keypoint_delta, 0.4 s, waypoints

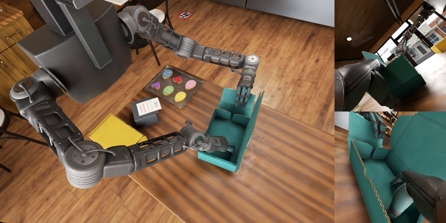R 103 823 339, 1 100 0, 99 -1 13, 96, tips 15 -12 123, 21 104 125, 4 107 125, -13 107 121. L 228 769 543, -26 66 -71, 26 75 61, 64, tips 15 -8 125, 21 -87 126, 4 -87 125, -13 -87 122. Base. Camera 839, -12 82 56, 99 14 0

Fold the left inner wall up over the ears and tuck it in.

R499515501486493500485506499t500500500i500501500m499495502r500500500 L474502456524500491507494493t500501500i500500500m500500500r500500500 B500500500
